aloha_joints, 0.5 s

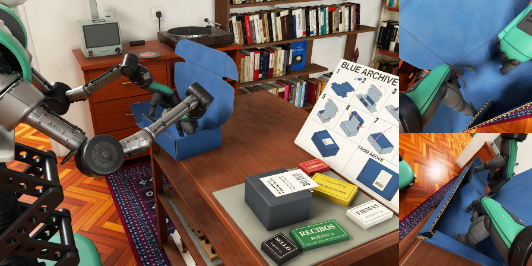R joints 50 18 -28 76 64 -86 -74, 569 -84 747, 14 1 -99, -10 100 0, 43, tips 17 7 124, 15 86 125, 6 43 74, -10 40 66, -22 39 60. L joints 36 12 -33 107 3 -90 43, 549 65 785, 0 -8 -100, -99 -12 1, 69, tips 12 10 123, 14 -105 124, 6 -43 74, -10 -40 66, -21 -39 60. Torso joints 181. Base. Camera 187 -1024 1298, 37 81 -46, 91 -42 -2
[0.635, 0.215, -0.577, 1.865, 0.050, -1.579, 0.752, 0.72, 0.012, 0.010, 0.123, 0.014, -0.105, 0.124, 0.006, -0.043, 0.074, -0.010, -0.040, 0.066, -0.021, -0.039, 0.060, 0.865, 0.307, -0.482, 1.335, 1.119, -1.499, -1.283, 0.45, 0.017, 0.007, 0.124, 0.015, 0.086, 0.125, 0.006, 0.043, 0.074, -0.010, 0.040, 0.066, -0.022, 0.039, 0.060, 0.181, 0.000, 0.000, 0.000]

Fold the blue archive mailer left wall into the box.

[0.530, 0.350, -0.405, 1.990, 0.235, -1.514, 0.701, 0.75, 0.017, 0.013, 0.122, 0.016, -0.108, 0.123, 0.006, -0.043, 0.075, -0.010, -0.041, 0.066, -0.021, -0.039, 0.060, 0.858, 0.305, -0.485, 1.309, 1.116, -1.487, -1.299, 0.29, 0.020, 0.013, 0.125, 0.016, 0.080, 0.126, 0.006, 0.043, 0.075, -0.010, 0.040, 0.066, -0.021, 0.039, 0.060, 0.181, 0.000, 0.000, 0.000]
